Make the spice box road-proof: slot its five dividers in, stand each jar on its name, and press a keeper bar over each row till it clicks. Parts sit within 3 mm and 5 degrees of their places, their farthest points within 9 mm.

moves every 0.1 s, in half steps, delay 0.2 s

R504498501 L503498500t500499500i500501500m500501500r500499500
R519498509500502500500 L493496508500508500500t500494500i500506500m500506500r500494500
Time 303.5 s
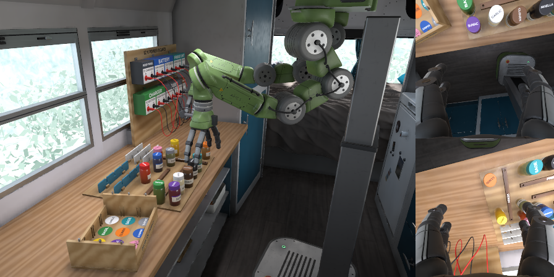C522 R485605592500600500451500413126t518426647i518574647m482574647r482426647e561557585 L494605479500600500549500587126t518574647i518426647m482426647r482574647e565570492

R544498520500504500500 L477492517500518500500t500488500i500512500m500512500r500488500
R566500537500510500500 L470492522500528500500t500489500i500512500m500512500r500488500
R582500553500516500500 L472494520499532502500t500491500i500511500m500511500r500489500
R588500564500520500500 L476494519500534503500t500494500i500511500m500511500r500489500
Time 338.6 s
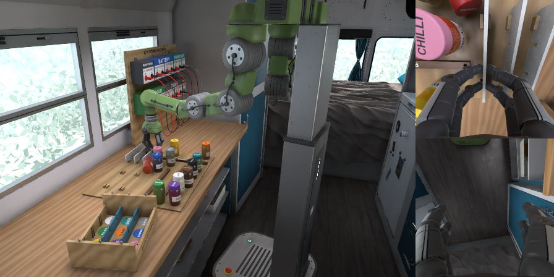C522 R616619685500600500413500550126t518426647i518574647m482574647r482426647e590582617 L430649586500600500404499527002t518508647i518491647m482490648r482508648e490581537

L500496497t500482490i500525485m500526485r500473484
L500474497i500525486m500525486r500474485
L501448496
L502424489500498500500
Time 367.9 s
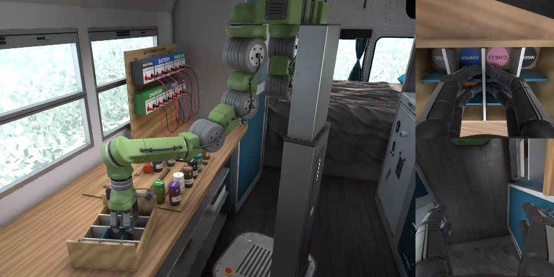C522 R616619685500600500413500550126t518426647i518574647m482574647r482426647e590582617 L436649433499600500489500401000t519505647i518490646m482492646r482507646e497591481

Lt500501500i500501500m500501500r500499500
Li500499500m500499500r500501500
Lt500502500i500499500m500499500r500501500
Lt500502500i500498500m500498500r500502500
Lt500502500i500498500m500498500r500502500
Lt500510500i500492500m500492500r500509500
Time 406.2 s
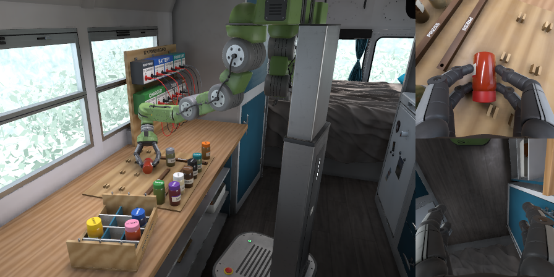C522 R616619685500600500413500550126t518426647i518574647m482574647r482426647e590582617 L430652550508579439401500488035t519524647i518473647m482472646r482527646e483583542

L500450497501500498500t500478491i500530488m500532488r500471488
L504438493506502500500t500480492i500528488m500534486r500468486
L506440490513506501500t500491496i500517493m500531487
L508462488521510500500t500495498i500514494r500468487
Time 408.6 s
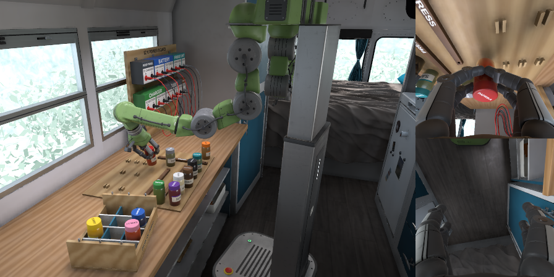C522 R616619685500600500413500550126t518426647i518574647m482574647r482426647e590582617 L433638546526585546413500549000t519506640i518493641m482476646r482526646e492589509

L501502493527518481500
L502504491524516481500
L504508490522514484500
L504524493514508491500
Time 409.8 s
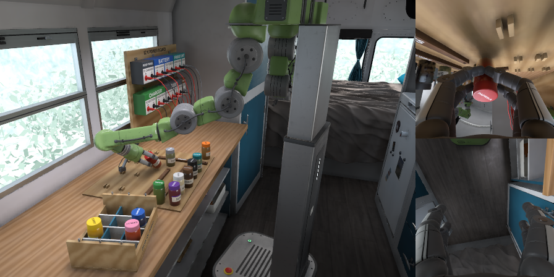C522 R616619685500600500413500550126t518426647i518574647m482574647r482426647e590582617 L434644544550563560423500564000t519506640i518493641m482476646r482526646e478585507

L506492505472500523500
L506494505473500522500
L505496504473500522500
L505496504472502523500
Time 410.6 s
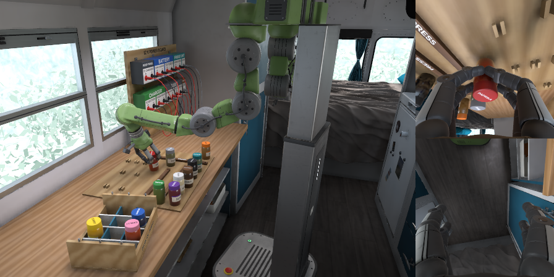C522 R616619685500600500413500550126t518426647i518574647m482574647r482426647e590582617 L435644545523593528423499564000t519506640i518493641m482476646r482526646e497590513

hold
L502504501496500505500
L503510503491500508500
L504508501
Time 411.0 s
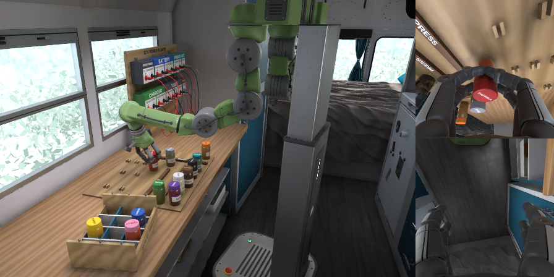C522 R616619685500600500413500550126t518426647i518574647m482574647r482426647e590582617 L435644545522594527423500564000t519506640i518493641m482476646r482526646e497590513

L503502500499500502500
hold
hold
Lt500499499i500508496m500526489r500471488
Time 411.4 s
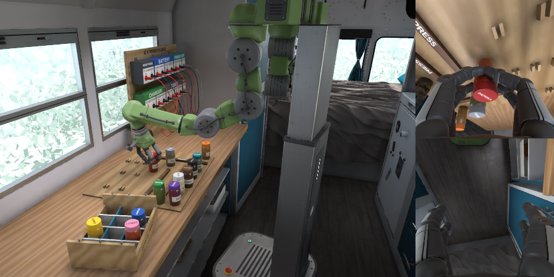C522 R616619685500600500413500550126t518426647i518574647m482574647r482426647e590582617 L435645545518596523423500564000t519506640i518493641m482476646r482526646e498591513

Lt500510504i500495502m500513496r500484495
Lt500523506i500480505m500497500r500501499
Lt500526506i500474506m500491501r500506500
Li500475505m500490501r500507501
Li500488502r500507501
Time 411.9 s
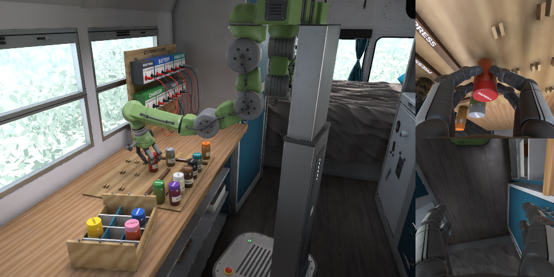C522 R616619685500600500413500550126t518426647i518574647m482574647r482426647e590582617 L435645546519596523423500564031t519525646i518478645m482473646r482528646e498591513

Lm500497500r500503500
hold
Lm500501500r500499500
hold
hold
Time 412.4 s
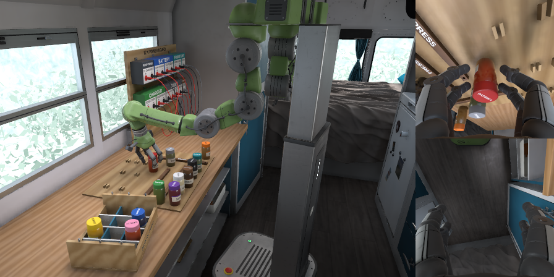C522 R616619685500600500413500550126t518426647i518574647m482574647r482426647e590582617 L435645545519596523423500564051t519533647i518466647m482467647r482533647e498591513

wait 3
L501484498
L501468498499500502500
L501462498491500508500
L503462500484500512500
L506466502480498517500
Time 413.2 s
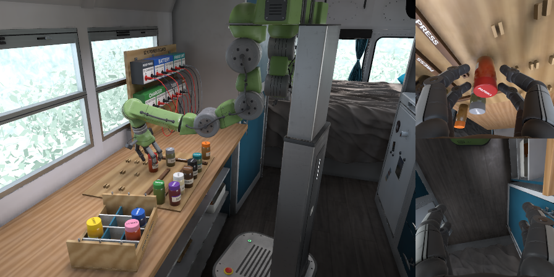C522 R616619685500600500413500550126t518426647i518574647m482574647r482426647e590582617 L435641545517596522423499564051t519533647i518466647m482467647r482533647e499589514

L506470505479498518500
L508474509478500516500
L509478514483500514500
L506488508491500508500
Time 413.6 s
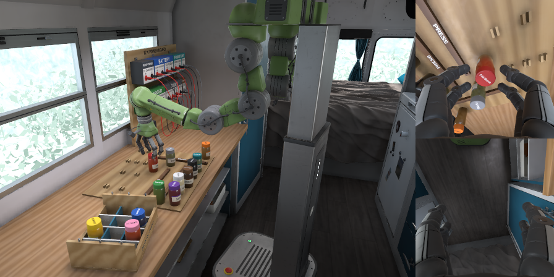C522 R616619685500600500413500550126t518426647i518574647m482574647r482426647e590582617 L436634546504600507423499563051t519533647i518466647m482467647r482533647e504588516

L504496501496500502500
hold
L500500497
Lt500497500i500503500m500503500r500497500
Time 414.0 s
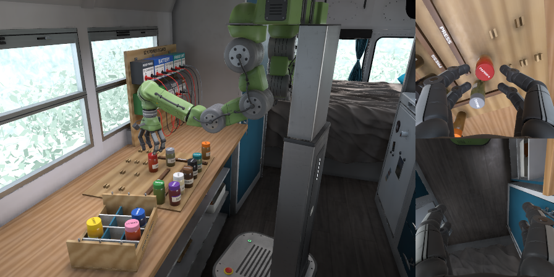C522 R616619685500600500413500550126t518426647i518574647m482574647r482426647e590582617 L437632548500600500423500563051t519533647i518466647m482467647r482533647e505587517

L500506497t500495500i500506500m500505500r500495500
L500512497m500505500r500495500
Lt500495500i500506500m500505500r500495500
Lt500497499i500505499m500505499r500495499
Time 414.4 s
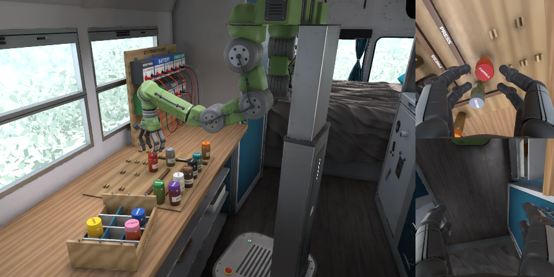C522 R616619685500600500413500550126t518426647i518574647m482574647r482426647e590582617 L436633548500600500423500564044t519530647i518470647m482470647r482530647e505588517

Lt500489497i500516495m500515496r500485496
Lt500497500i500505499m500504499r500496499
L501504498501500498500t500501501i500500501m500499501r500501501
L501516498t500499501i500500502m500500502r500500502
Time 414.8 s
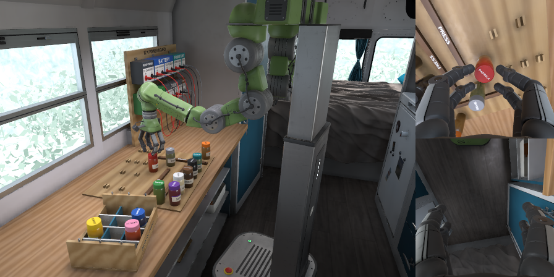C522 R616619685500600500413500550126t518426647i518574647m482574647r482426647e590582617 L436634548500600500423500563026t519522645i518480645m482480645r482520645e505588517

L501528498
L501526498t500496500i500504500
L500518497t500496500i500499500m500504500r500495500
Lm500500501r500501500e505498497
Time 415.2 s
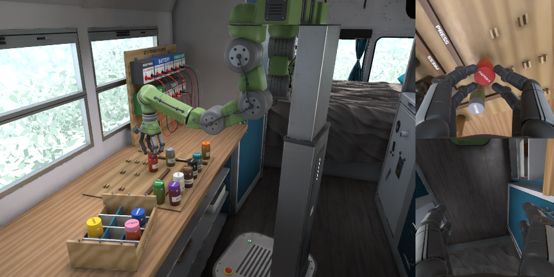C522 R616619685500600500413500550126t518426647i518574647m482574647r482426647e590582617 L436638548501600500423501563024t519521646i518481646m482480646r482520646e505590517

L503504497i500505498m500505498r500495498
Lt500492497i500517494m500516494r500485494
Lt499486494i500526490m500525489r500476490
Lt499484493i500525489m500525489r500474489
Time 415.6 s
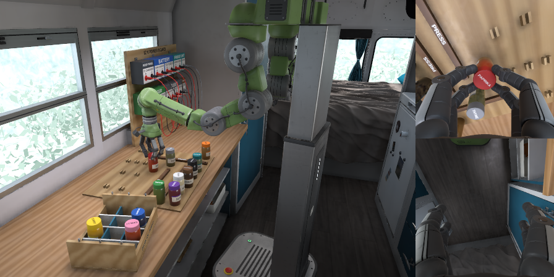C522 R616619685500600500413500550126t518426647i518574647m482574647r482426647e590582617 L436639548500600500423500564022t519519646i518481646m482481646r482519646e505590516

L500496497
L501476496m500522490
L498452490
L495432472502498501500
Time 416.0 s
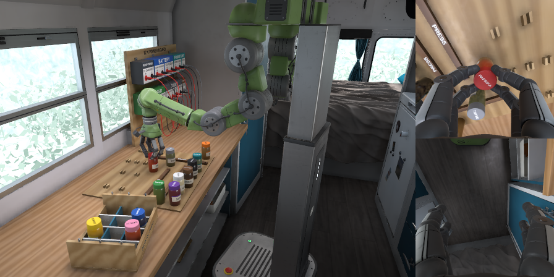C522 R616619685500600500413500550126t518426647i518574647m482574647r482426647e590582617 L437638547501600500423500563018t519518646i518483645m482484645r482518646e505589516

L494424449500494500500
L490430430500490500500
L486442413500488500500
L484458403498486499500
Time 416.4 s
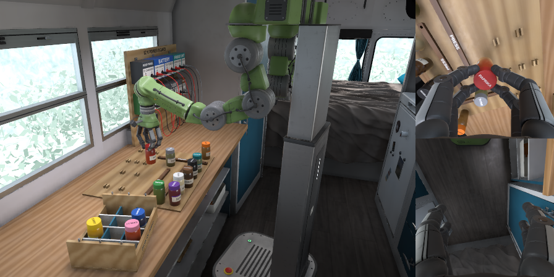C522 R616619685500600500413500550126t518426647i518574647m482574647r482426647e590582617 L435623538500600501420499560018t519518646i518483645m482484645r482518646e505582514

L483468398498486499500
L482476396498486499500
L483482395500486500500
L483486395500486500500
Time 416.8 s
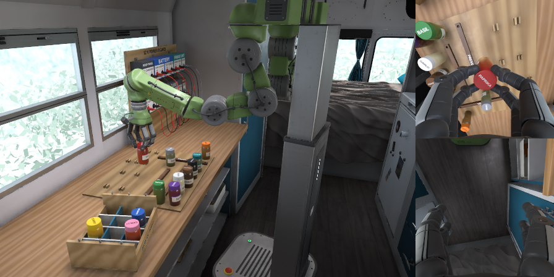C522 R616619685500600500413500550126t518426647i518574647m482574647r482426647e590582617 L431616516500600501414500551018t519518645i518483645m482484645r482518646e504576509

L483490395497486500500
L484494393497486500500
L485496396500486500500
L485496396500484500500
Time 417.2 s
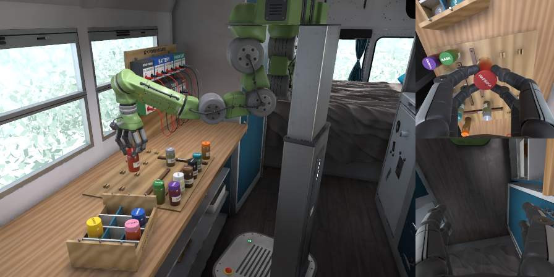C522 R616619685500600500413500550126t518426647i518574647m482574647r482426647e590582617 L427614494501600501409500542018t519518645i518483645m482484645r482518646e500574503

L483498395497486500500
L483500395497486500500
L485500396499486502500
L485498396499486502500
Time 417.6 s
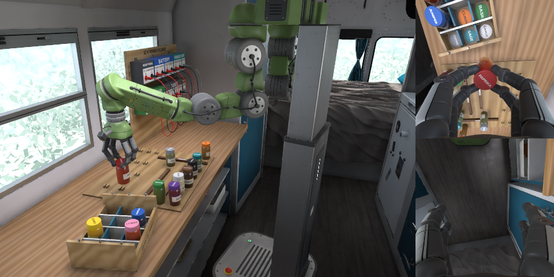C522 R616619685500600500413500550126t518426647i518574647m482574647r482426647e590582617 L423614471501600501405501532018t519518645i518483645m482484645r482518646e493572494

L483498395499486502500
L482500396499486502500
L483500395499486502500
L485500396499486502500
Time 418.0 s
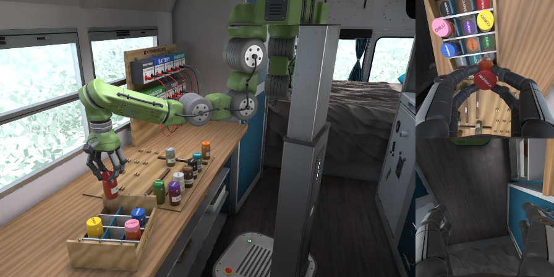C522 R616619684500600500413500550126t518426647i518574647m482574647r482426647e590582617 L419614448501600502402501521018t519518645i518484645m482484645r482518646e485569483

L483500398496486502500
L482500402496488502500
L484500409499490502500
L488502429499492502500
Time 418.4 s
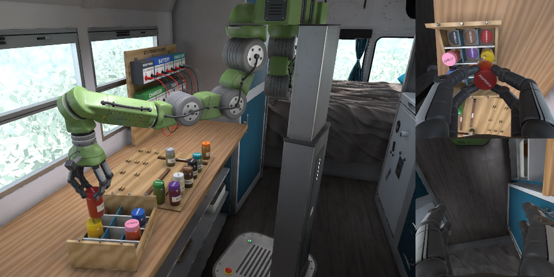C522 R616619684500600500413500550126t518426647i518574647m482574647r482426647e590582617 L416615426501600501401501511018t519518645i518484645m482484645r482518646e477564469

L492504451
L497502476497498503500
L500498494
hold
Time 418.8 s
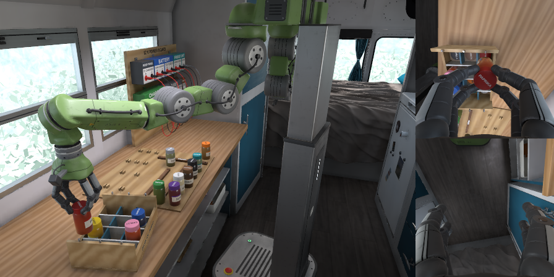C522 R616619684500600500413500550126t518426647i518574647m482574647r482426647e590582617 L414616414501600501400501507018t519518645i518484645m482484645r482518646e473559461

hold
hold
hold
hold
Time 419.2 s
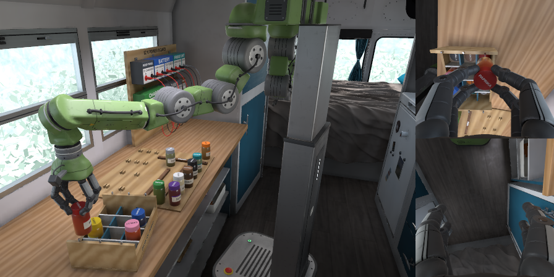C522 R616619684500600500413500550126t518426647i518574647m482574647r482426647e590582617 L414616414500600501400500507018t519518645i518483645m482484645r482518646e473559462

L503496503
hold
hold
hold
L504512501
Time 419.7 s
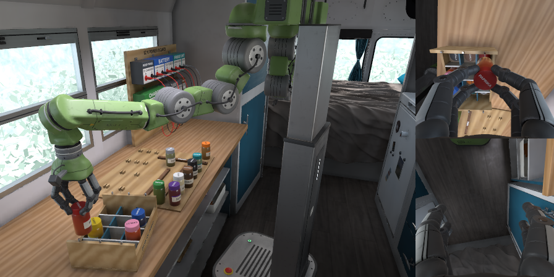C522 R616619684500600500413500550126t518426647i518574647m482574647r482426647e590582617 L414616414500600501400500507018t519518645i518483645m482484645r482518646e473560462

L506532502
L504554501499500502500
L502570501t499484493i500523490
L502570501
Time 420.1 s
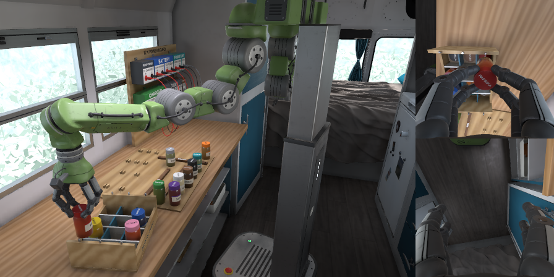C522 R616619684500600500413500550126t518426647i518574647m482574647r482426647e590582617 L414621414500600500400500507018t519518645i518484645m482484645r482518646e474563462

L502560501
L503542500
L504528501
L503516500
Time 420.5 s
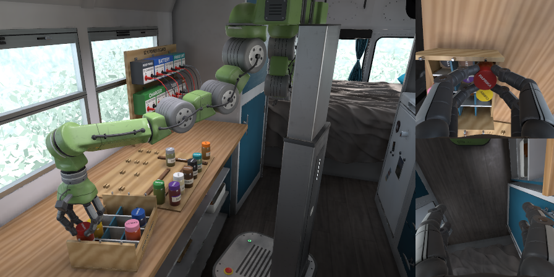C522 R616619684500600500413500550126t518426647i518574647m482574647r482426647e590582617 L414636414500600500400500507018t519517645i518483645m482484645r482518646e474568462

L502508501
hold
hold
hold
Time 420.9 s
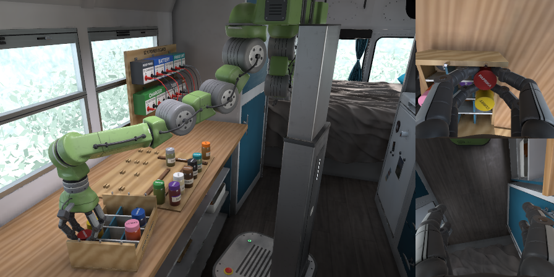C522 R616619684500600500413500550126t518426647i518574647m482574647r482426647e590582617 L414639414500600500400500507018t519517645i518483645m482484645r482518646e474569462

L503500500t500492497i500512496m500512496r500487496
Lt500499500i500501500m500501500r500499500
Lt500501500i500499500m500499500r500501500
Lt500501500i500499500m500499500r500501500
Lt500502500i500498500m500498500r500501500
Lt500502500i500498500m500498500r500502500
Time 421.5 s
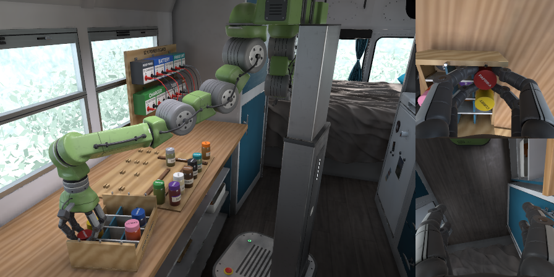C522 R616619684500600500413500550126t518426647i518574647m482574647r482426647e590582617 L414639414500600500400500507022t519519646i518482646m482482646r482520646e474569462

Lt499504500i500496500m500496500r500504500
Lt499504499m500496499
Li500498500m500498500
Lt500501500i500498500m500497500
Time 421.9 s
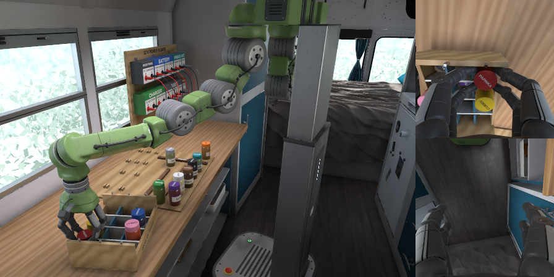C522 R616619684500600500413500550126t518426647i518574647m482574647r482426647e590582617 L414639414500600500400500507029t519523646i518478646m482479646r482523646e474569462

L502488501i500498500r500501500
L502472501t500501501m500497500r500501500
L505460512t500501501i500498501m500498501
L508452533500498500500
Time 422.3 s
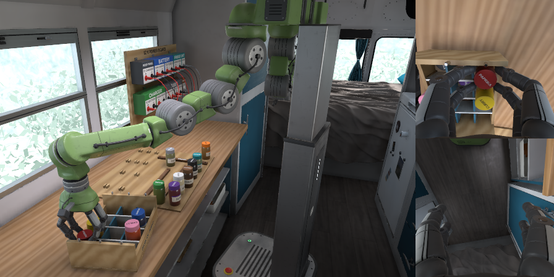C522 R616619684500600500413500550126t518426647i518574647m482574647r482426647e590582617 L414637414500600500400500507032t519525646i518476646m482476646r482524646e474569463

L511454563501496498500r500501500
L515462590501492498500
L517474605500488500500
L517482611501486498500
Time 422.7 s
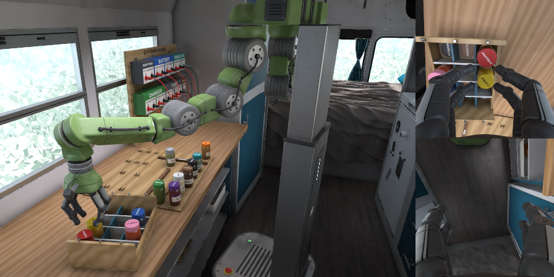C522 R616619684500600500413500550126t518426647i518574647m482574647r482426647e590582617 L416628427500600500400500504035t519525646i518475647m482475647r482525646e479573471

L517488611501486498500
L517492611501486498500
L520494611501486498500
L520496611503486497500
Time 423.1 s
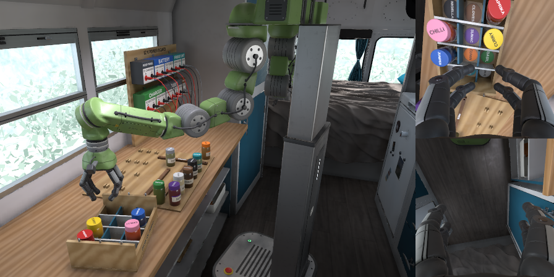C522 R616619684500600500413500550126t518426647i518574647m482574647r482426647e590582617 L419625451499600499400499494035t519525646i518475647m482475647r482526646e487579485

L520498611503486497500
L520500611503486500500
L523500610503486500500
L523500610501486498500
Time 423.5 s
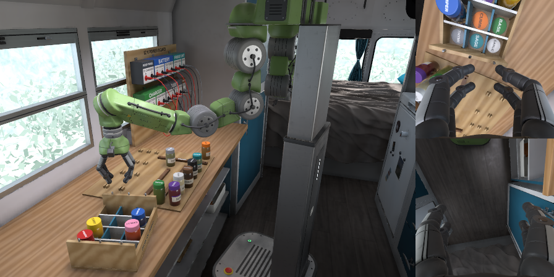C522 R616619685500600500413500550126t518426647i518574647m482574647r482426647e590582617 L423624475499600499401499483035t519525646i518475647m482475647r482526646e494583496

L523500608501486498500
L524502609501486498500
L526502607501486498500
L526500607503486500500
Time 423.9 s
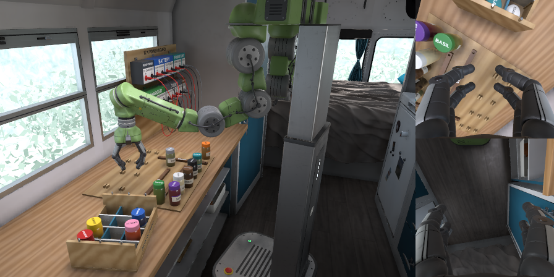C522 R616619685500600500413500550126t518426647i518574647m482574647r482426647e590582617 L428624499500600499404499473035t519525646i518475647m482475647r482526646e501586504

L528500607503486500500
L528500607501486498500
L530500606501486498500
L531500604503486500500
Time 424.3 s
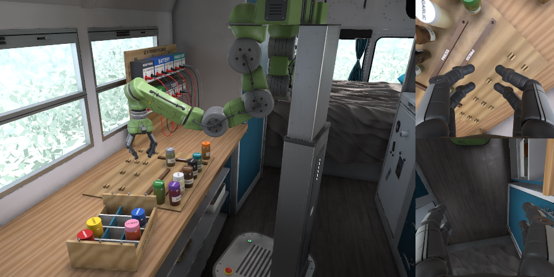C522 R616619685500600500413500550126t518426647i518574647m482574647r482426647e590582617 L434624523500600499407499463035t519525646i518475647m482475647r482526646e505588510

L534502604503486500500
L537502604501486498500
L538502602501486498500
L538502600503488500500
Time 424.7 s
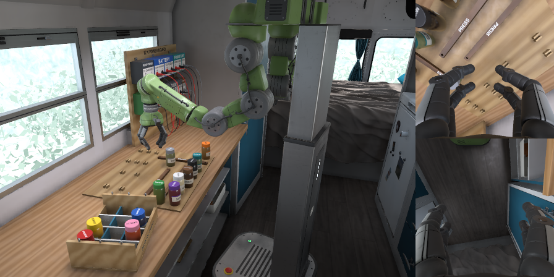C522 R616619685500600500413500550126t518426647i518574647m482574647r482426647e590582617 L441625546500600499412499453035t519525646i518475647m482475647r482526646e506590516

L536504587503490500500
L529506568
L518504543503498500500
L508502518
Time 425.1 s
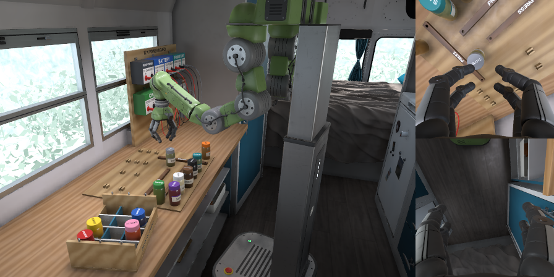C522 R616619685500600500413500550126t518426647i518574647m482574647r482426647e590582617 L449626565500600499416499446035t519525646i518475647m482475647r482526646e506591523

hold
hold
L501498496500500500500
hold
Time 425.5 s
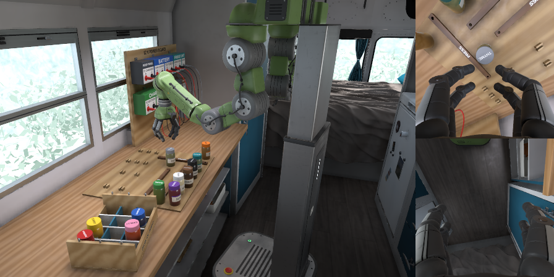C522 R616619685500600500413500550126t518426647i518574647m482574647r482426647e590582617 L450626568500600500416500446035t519525646i518475647m482475647r482526646e506592524

L500498497
hold
B499502504
B496508515
B491515531
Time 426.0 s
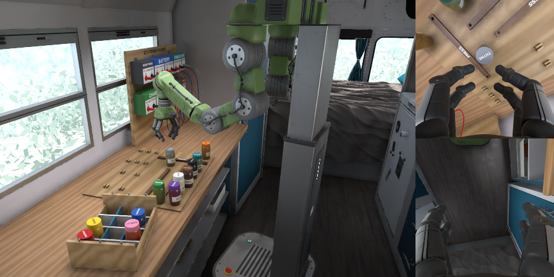C522 R616619685500600499413500550126t518426647i518574647m482574647r482426647e589582617 L450626568500600500416500446035t519525646i518475647m482475647r482526646e506591523

B486523547
B482528559
B480532566
B479533568
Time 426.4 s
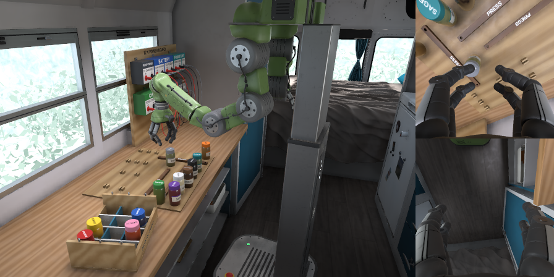C522 R600619681500600499408500540126t518426647i518574647m482574647r482426647e579582608 L447626546500600499422500437035t519525646i518475647m482475647r482526646e509591504

B479532566
B481529560
B485524551
B489517537
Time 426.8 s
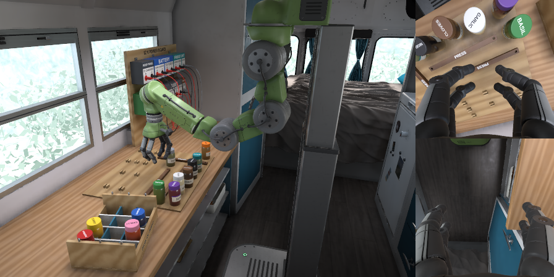C522 R571618665500600500402500521126t518426647i518574647m482574647r482426647e566582592 L449626503500600500437500423035t519525646i518475647m482475647r482526646e518591476

B494510521
hold
hold
hold
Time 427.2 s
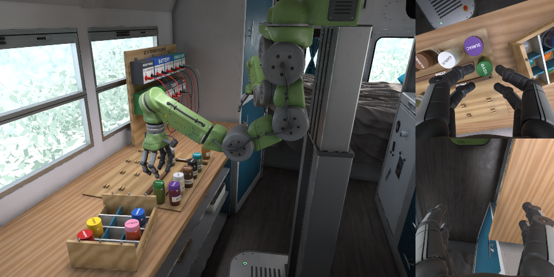C522 R560618657500600500401500511126t518426647i518574647m482574647r482426647e562582586 L454626483500600501444500417035t519525646i518475647m482475647r482526646e523591466

hold
hold
hold
L501516496
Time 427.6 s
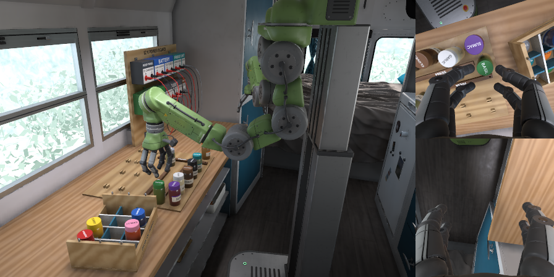C522 R559619659500600499401500512126t518426647i518574647m482574647r482426647e562582586 L453626485500600500444500417035t519525646i518475647m482475647r482526646e523591467

L500534497e504520498
L498536499e508516497
L501528498502500501500
L503514497
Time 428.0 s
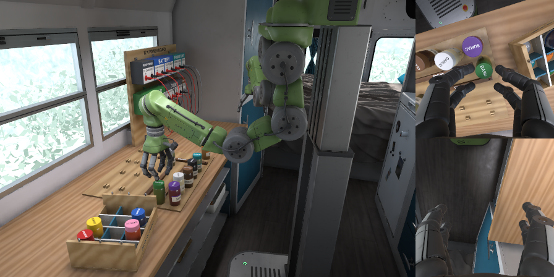C522 R560619658500600500401500512126t518426647i518574647m482574647r482426647e562582586 L453631485500600500444500417035t519525646i518475647m482475647r482526646e523594466

hold
hold
hold
hold
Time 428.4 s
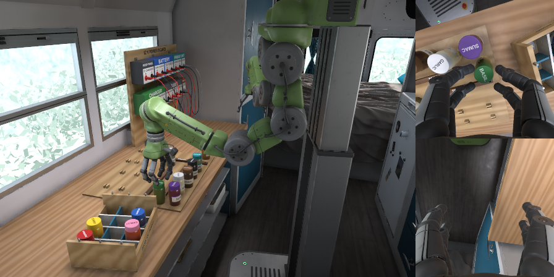C522 R560619658500600500401500512126t518426647i518574647m482574647r482426647e562582586 L453633485500600500444500417035t519525646i518475647m482475647r482526646e524595466

hold
L502516501t500495500i500506500m500505500r500496500
L500532503498500499500e502506501
L500530503t500495500i500506500m500505500r500496500
